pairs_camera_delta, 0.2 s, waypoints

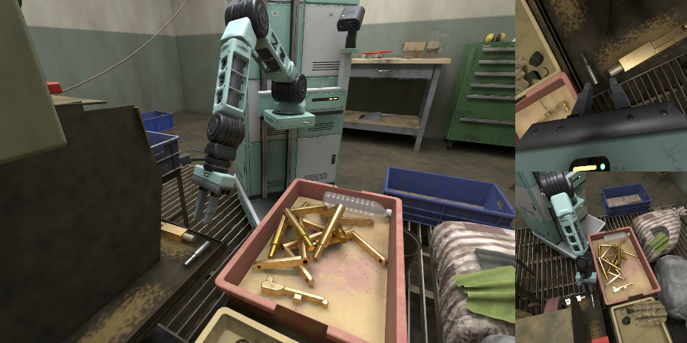R -139 114 640, -27 96 6, -73 -24 64, 32. Camera 538, -1 -91 -42

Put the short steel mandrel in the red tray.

position x=+8 y=+5 z=-10 rotation rx=+1.7 ry=-7.5 rz=-2.7
